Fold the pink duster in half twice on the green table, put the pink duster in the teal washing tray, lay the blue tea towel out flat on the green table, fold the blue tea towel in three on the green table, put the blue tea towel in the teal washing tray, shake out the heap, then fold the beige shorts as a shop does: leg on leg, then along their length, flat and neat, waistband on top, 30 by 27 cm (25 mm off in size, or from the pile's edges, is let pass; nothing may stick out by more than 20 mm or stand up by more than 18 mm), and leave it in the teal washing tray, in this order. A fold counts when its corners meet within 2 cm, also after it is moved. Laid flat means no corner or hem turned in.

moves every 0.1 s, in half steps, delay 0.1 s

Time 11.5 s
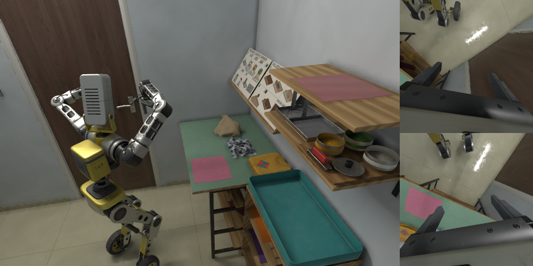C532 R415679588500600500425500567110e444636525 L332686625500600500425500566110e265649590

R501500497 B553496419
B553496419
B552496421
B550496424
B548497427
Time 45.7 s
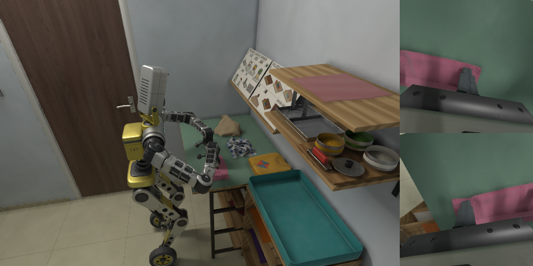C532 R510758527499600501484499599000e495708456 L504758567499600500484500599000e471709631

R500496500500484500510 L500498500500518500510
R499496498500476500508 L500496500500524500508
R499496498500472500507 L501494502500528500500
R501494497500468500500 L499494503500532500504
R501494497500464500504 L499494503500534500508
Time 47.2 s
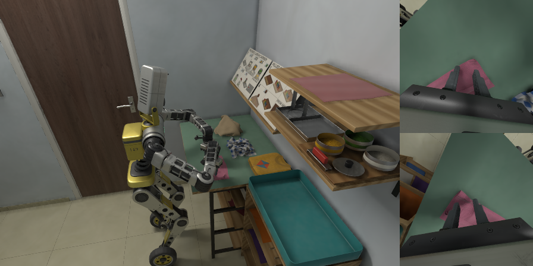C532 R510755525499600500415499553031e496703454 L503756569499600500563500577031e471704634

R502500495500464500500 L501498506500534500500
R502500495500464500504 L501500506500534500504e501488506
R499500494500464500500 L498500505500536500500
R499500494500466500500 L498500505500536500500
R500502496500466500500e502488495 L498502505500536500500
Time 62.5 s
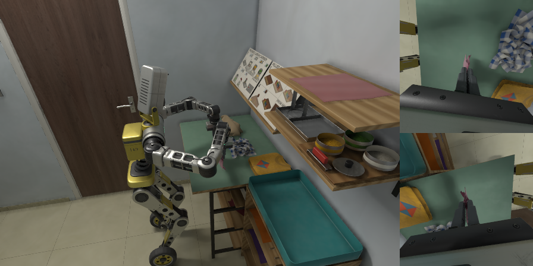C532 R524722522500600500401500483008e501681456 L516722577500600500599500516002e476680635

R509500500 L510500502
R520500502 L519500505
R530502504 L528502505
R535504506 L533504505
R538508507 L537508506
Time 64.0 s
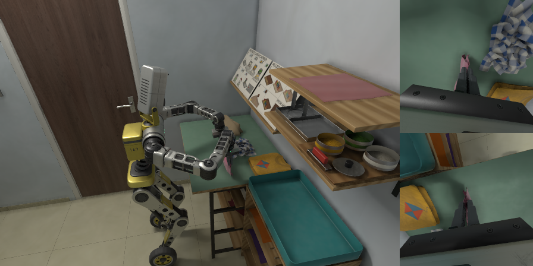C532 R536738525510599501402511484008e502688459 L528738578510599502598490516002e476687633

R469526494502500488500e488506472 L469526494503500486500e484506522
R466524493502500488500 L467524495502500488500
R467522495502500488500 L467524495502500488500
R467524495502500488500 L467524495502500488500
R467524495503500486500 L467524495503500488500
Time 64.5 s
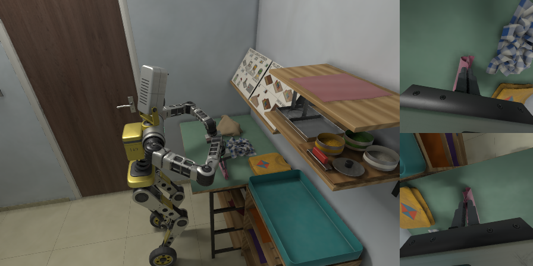C532 R528745523522597503404522484008e498691452 L519745577523597503596477515002e472690638

R467526495503500486500 L468524496503498486500
R471526493503500486500 L470524496502498484500
R469526494502500484500 L470526496504500483500
R469524494502500484500 L470526496504500485500
R469526494502500484500 L470526496504500485500
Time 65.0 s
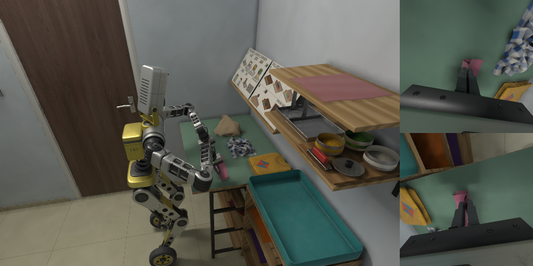C532 R519752522536593506408536485008e495695447 L510752575537593506592463515002e469695641

R470526496502500484500 L470524496504500483500
R470524496504500483500 L468524496504500483500
R469522494504500483500 L468522496502500484500
R471518493503500486500 L472520495502500484500
R474516496501500487500 L476516495503500486500
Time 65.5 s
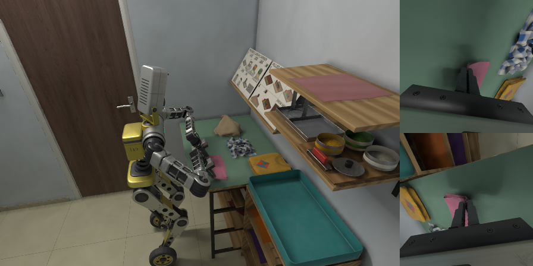C532 R510758520550586508415551486008e491702445 L502758574550586508585449514002e467701641

R481512497502500488500 L481512495502500488500
R486510497500500491500 L484508498501500493500
L491504500
hold
R500500500
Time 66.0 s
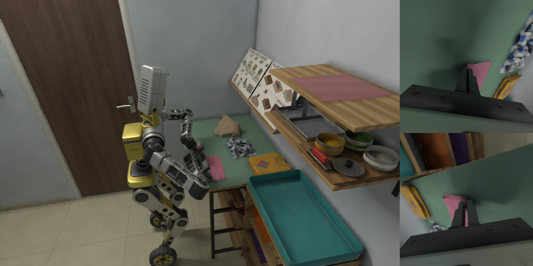C532 R506760520557582509419557486008e489706445 L498760573556582509581443513002e466705640

hold
R500498500500500500524 L500498500499500498529
R497492499 L498492501500500500500
R493482499501500502536 L494484501501500502532
R488478497498500512500 L488478498500500509500
R486474497497500519516e511474500 L486474497497500519515e508476503
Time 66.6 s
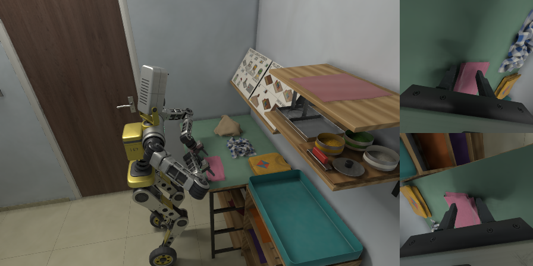C532 R505758519555583509418556486045e489705444 L497758573555583509582444513045e466705640

R488472498497500523500 L488470497497500523500e511470504
R490472498495500524506 L490470498495500524507
R496472500495500524500 L496472500496500526500
R503472501496500526507 L503474501496500526506
R512474502496500526500 L512476502496500526500
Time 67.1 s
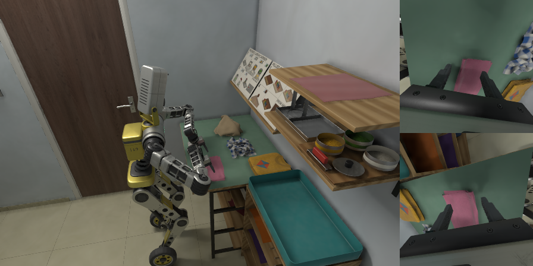C532 R503750519536593506408536485074e492698444 L494750573536593506592464515074e467698641

R519476503496500526506 L519476503495500524506
R527478506495500524500 L526478504497500523500
R531480506496500521505 L531478506497500523505
R535484505496500521500 L533482505496500521500
R535484506497500519503 L535484505496500517504
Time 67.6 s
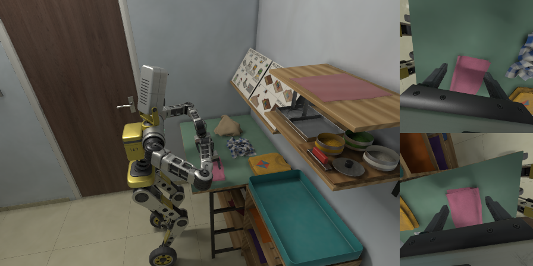C532 R510744520514599502402514484085e495693447 L501744574514599502598486516084e469693641

R531488506498500516500 L533488505497500514500
R528490505498500512500 L528490505497500512500
R523494503498500510500 L521494504498500510500
R516496502499500507500 L516496502501500506500
R509498500 L509498500
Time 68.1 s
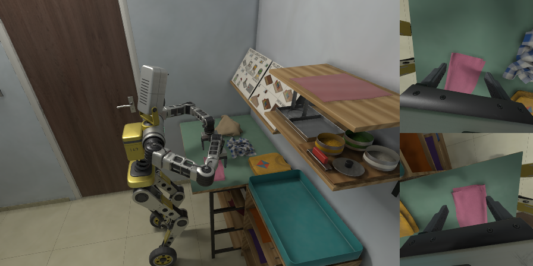C532 R517741522501600500401500483088e498691452 L508741575501600500599499516088e472691638

R504498500500502500503
R500500500 L500500500500500500500
hold
L500500500
R500500500
hold
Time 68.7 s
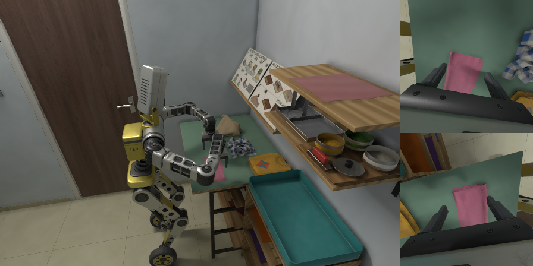C532 R518741522500600500401500484091e498691452 L509741575500600500599500516088e473691637

hold
R492504508500500500491 L496504500500500500493
R484508513500500500476 L490508498500500500478
R478512520 L485512496
R474518525500500500460 L482518495500500500482
R470524526500500500460 L481524495
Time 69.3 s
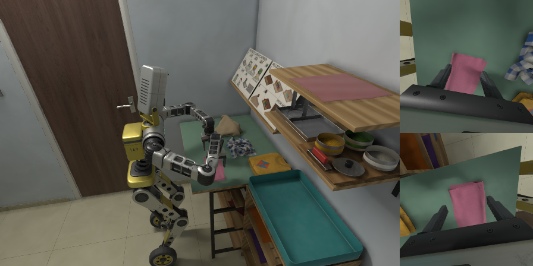C532 R514743525500600500401500484089e499692454 L507743575501600500599499516052e472692638

R470526526500500500460 L481528495500500500480
R470530526500500500478 L481530495
R474534525500500500460 L481532495500500500481
R475538522 L482536495
R477538518e501516517 L485540496500500500497
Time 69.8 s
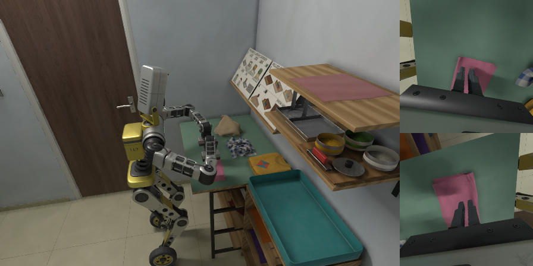C532 R507751532500600500401500484009e500697460 L501751573501600500599499516009e471696638

R481538512e501510513 L488538497
R487534510500498500491e498518510 L492534497500500500495
R492528506e496518506 L495528498
R494520502e497510503 L497520499
R498512501 L497512499
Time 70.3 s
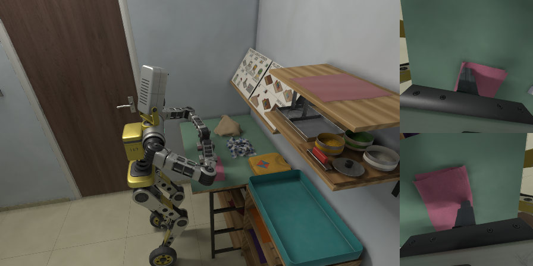C532 R503760535500600500401500483000e500701463 L499760572500600500599499516000e469701638

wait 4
R500500500
L500502500
hold
R500502500
hold
hold
hold
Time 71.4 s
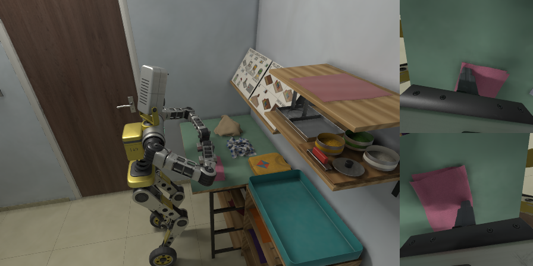C532 R502762535500600500401500483000e500702463 L499761572501600500599499516000e469701638

hold
R500502500
L499504498
R501500497 L498502496
R502500490 L499502492
R503502486 L499502487
R504502483 L501502482
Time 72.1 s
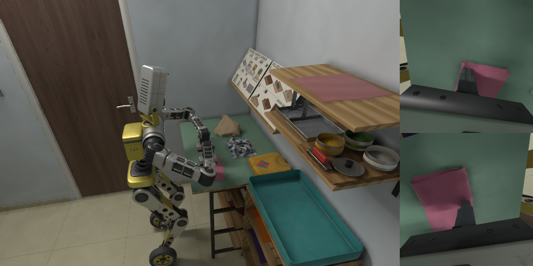C532 R503762534500600500401500483000e499702462 L499761571501600500599499516000e469702637

R503500481 L502500480
R503500477 L501500478
R503502477 L503502477
R504502479 L502502480
R503502481 L501502482
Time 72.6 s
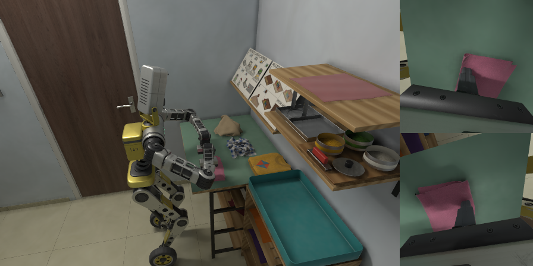C532 R504762528500600500401500483000e498702457 L499762565500600500599500516000e472703633

R503502486 L500504485
R500504491 L502504488
R500504496
R501502497
hold
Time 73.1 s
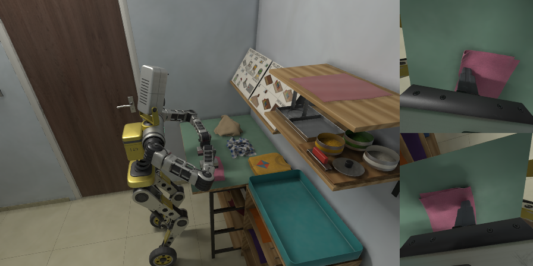C532 R504763525500600500401500483000e496701454 L499762562500600500599499516000e474704630

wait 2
R500502500 L500502500
R500504500 L500506500
R500504500 L500508500
R500506500 L499506498
L500506500
L500508500
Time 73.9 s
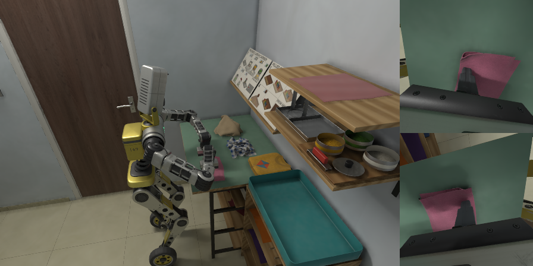C532 R504763525500600500401500483000e496701454 L499763562501600500599499516000e474704630

hold
R500508500 L500506500
hold
R500506500
L499506498
R501506497
R501506493 L499506494
R502506490 L502506488
R503506486 L502506484
R503506481 L501506482
R504508479 L501506482
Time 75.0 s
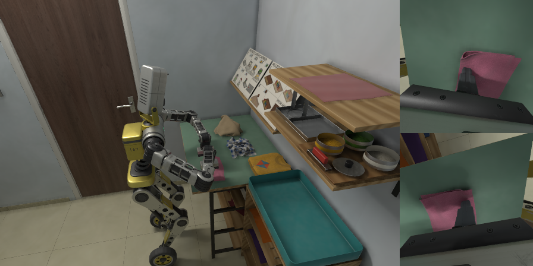C532 R504763524500600500401500483000e496701452 L499763561501600501599499516000e475704628

R503508477 L500506480
R503508477 L502508480
R503508477 L502506480
R502508480 L501506482
R503508481 L500506485
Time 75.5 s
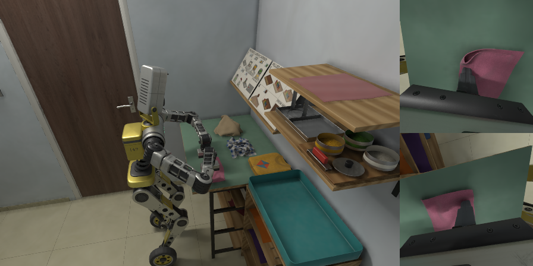C532 R505763520500600501401501483000e494700448 L500763556501600501599499516000e476705624

R502508484 L501506487
R501508487 L500506489
hold
hold
hold
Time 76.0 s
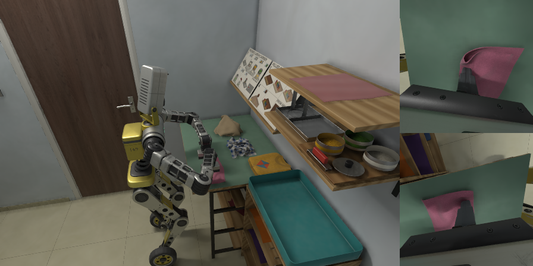C532 R505763517500600501401501483000e493700446 L500763554501600501599499516000e477705622

R499496494498502501500 L498496496
R499484494498502501510 L498484496499500503510
R501470497498500501507 L499470498498500501507
R502460499498500501514 L501460502498500501524
R506456499 L506454508
R509456496500500500531 L509454516500500500522
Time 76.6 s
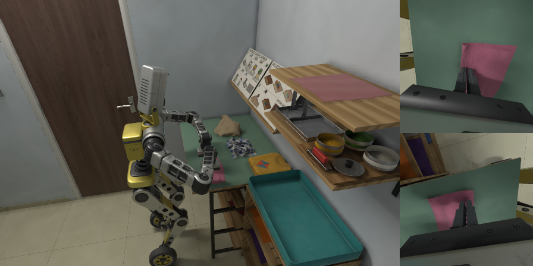C532 R506757516500600499401500484009e493698446 L500757554500600500599500516018e478703623

R515458495 L512458523
R522462495500500500515 L516462528500500500515
R526466495 L521468532
R527472493498500501510 L521472534500500500509
R525478493 L521478532
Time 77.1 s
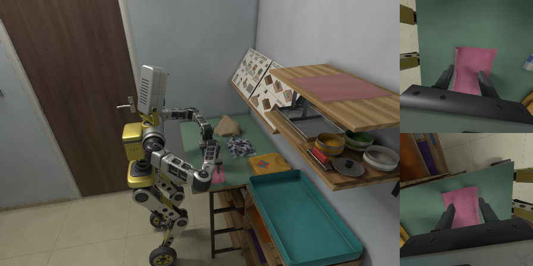C532 R510746515500600499401500484055e494693445 L504746560500600499599500516055e477697627

R522482495500500500505 L519482529500500500505
R518488497 L515488524
R514492496 L510492518
R508496499 L506496508
hold
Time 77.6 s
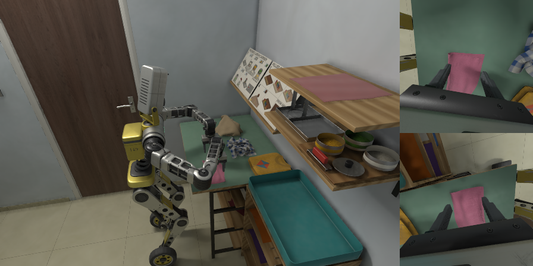C532 R516742514500600499401499484070e495690445 L508742567500600499599500516069e476694632

L500502500
hold
hold
hold
R502502499500508500500 L502500499500492500500
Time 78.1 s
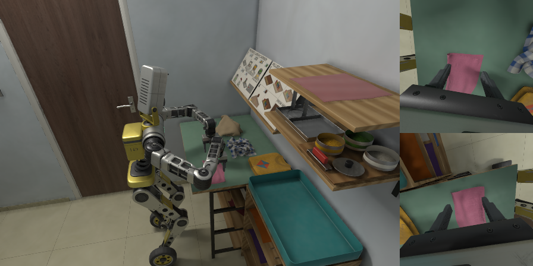C532 R516741514500600499401500484070e495690445 L509742568500600499599500516069e476694632

R503502501500516500496 L504500500500484500496
R505500502500524500500 L504500500500476500500
R507502501500528500494 L504502500500470500496
R507504501500532500500 L507504501500468500500
R507504501500534500497 L509506500500466500497
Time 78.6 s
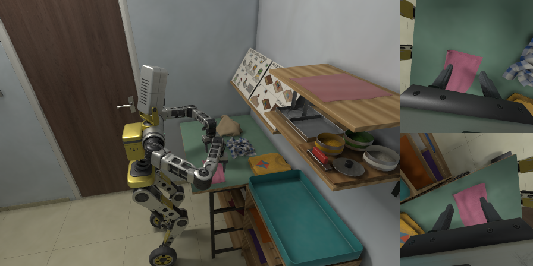C532 R517742514499600499400499504062e495691446 L510742568500600499593500535062e476695631

R508504503500536500500 L508506499500464500500
R508506503500536500496e503496503 L506506499500464500497
R508508503500536500500 L506508499500464500500e503498497
R508510503500536500497 L508510499500464500496e501500497
R507512501500534500500 L508510499500466500500
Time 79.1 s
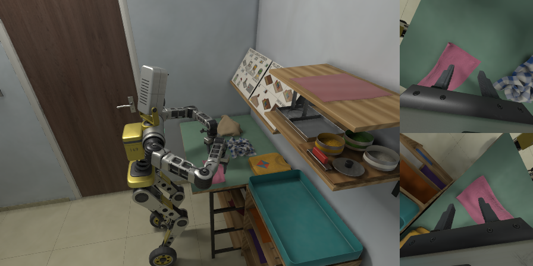C532 R520743515499600499407500537052e496691447 L512744568500600500576500565052e476696630

R507512501500534500497 L506512498500466500497
R508512503502536499500 L508512499500464500500
R506514504500536500496 L508514499500464500497
R506516504500536500500 L506516498500464500500
R509516505500536500497 L506516498500464500496
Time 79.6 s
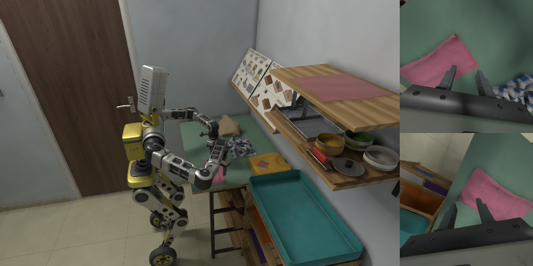C532 R522747515499600500425499566045e496693448 L514747567500600500550500586046e476698629

R509516505500534500500 L507516497500466500500
R506518504500534500497 L507518497500466500497
R506520504500536500500 L507520497500464500500
R506520504500536500496 L507520497499464498497
R506522504500534500500 L506522498499466498500
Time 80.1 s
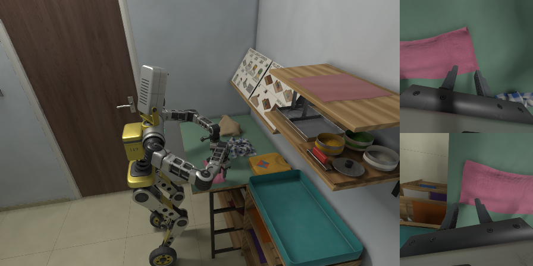C532 R524752517499600500452499587035e496696450 L516752566500600500518500598036e476702627

R506524504500534500497 L506524498500466500497
R507528506502532499500 L505530496500468500500
R504534505502528499500 L507534495500472500500e499512492
R503532503500522500500 L505532496500478500500
R503526503500514500500 L503524497500486500500
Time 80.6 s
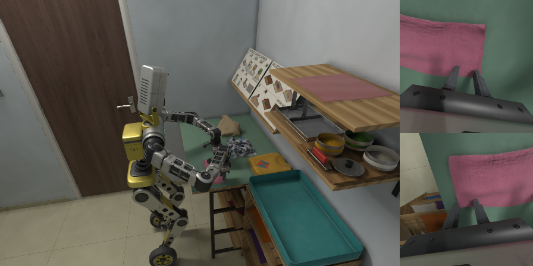C532 R525760518499600501479499598032e496701452 L517760565500600500488500599033e475706625

R503514501499508498500 L499514498500492500500
L500504500500498500497
R498500501500500500497 L500500500500500500497
hold
hold
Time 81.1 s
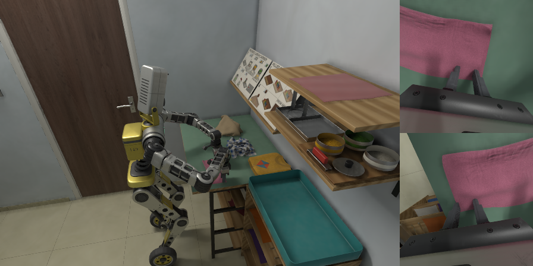C532 R525763518499600501485499599029e495702452 L517763565500600500483500599030e475708624

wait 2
R500502500 L500502500
R500504500 L500504500
R500508500500500500503 L500506500
R500508500 L500506500
R500510500
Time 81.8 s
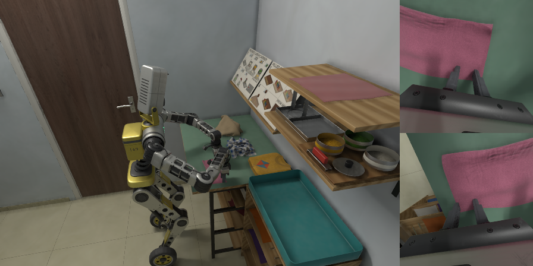C532 R525763518500600501485499599032e495702452 L517763565501600500483500599030e475708624

R500508500500500500497 L500506500
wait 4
L500508500
R499508498499500503503
R500508500499500503497 L500506500498500501497
L499506498
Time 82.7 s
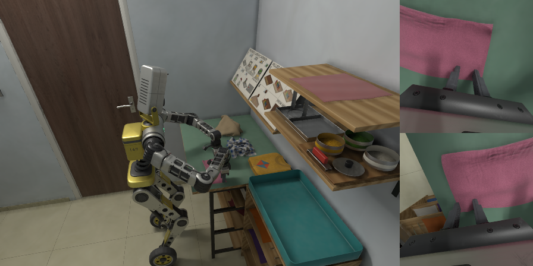C532 R525763518500600501485499599029e495703452 L517763565501600500483500599030e475708624

R499508503498500501493 L501506497500500500495
R500508504 L500506496
R498508505500500500490 L500508496500500500496
R499506503 L499508494
R499508503500500500496 L501506493498502501496
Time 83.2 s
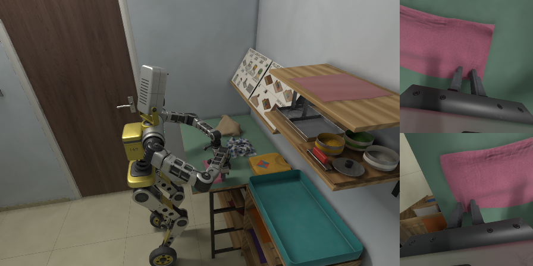C532 R525763519500600501485499599019e496703453 L518763565501600500483500599019e475708623

hold
R497508503501500502496 L499508494498500501496
R498508505 L499508494
R498508505500498500497 L499508494500500500497
R499508507 L501508493
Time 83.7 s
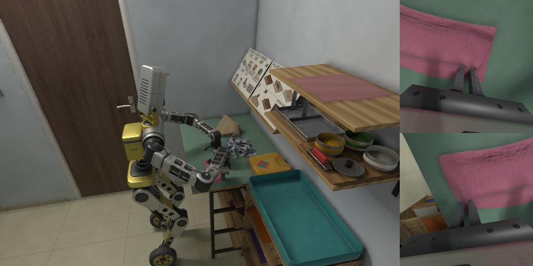C532 R525763519500600501485499599012e496703454 L518763564501600500483500599012e476708623

R498508505501500502497 L501508493498500501497
R498506505 L499508494
R498506505 L499508494
R498508505
R498508505 L499508494
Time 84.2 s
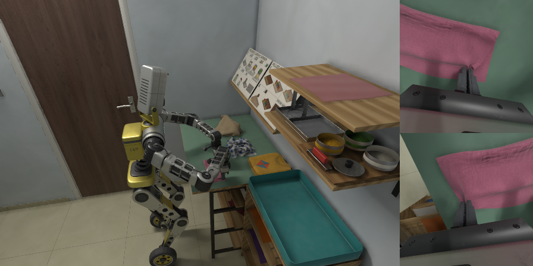C532 R525763521499600501484499599003e496703455 L518763563501600500483501599002e476708622

hold
hold
hold
R497498503 L499498498501500502500
R495488504500498500500 L497490497
R494478502 L495478498499502503500
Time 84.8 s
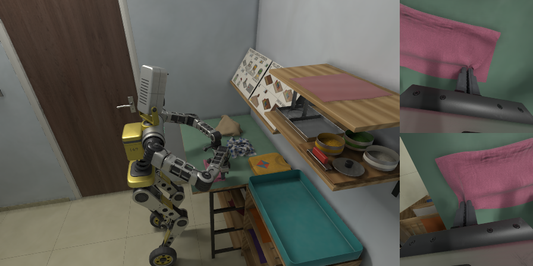C532 R525763521499600501484499599003e496703455 L518763562501600500483500599002e476708621

R492468501 L493466499
R489464500 L490462498
R484462498498500501500 L485464496
R479466496 L479466496
R477468497 L477468497
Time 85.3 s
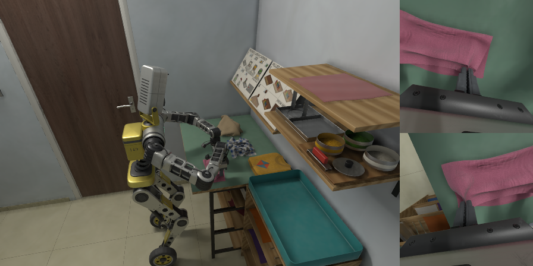C532 R522754521500600500483500599003e497700454 L515754561499600499484500599002e477705622

R479472496 L479472496
R479476496 L479476496
R481484497 L483484496
R488490498 L488490497
R495494498 L493494499
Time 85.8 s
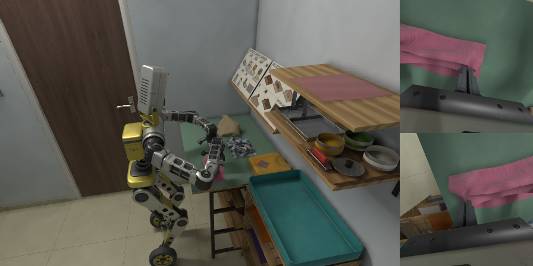C532 R516747521499600500483500599003e496698452 L510747560500600499484500599002e477703624

R497498499
hold
hold
hold
R497490499501500497500 L496490500502500499500
R493478499 L493478499501500497500
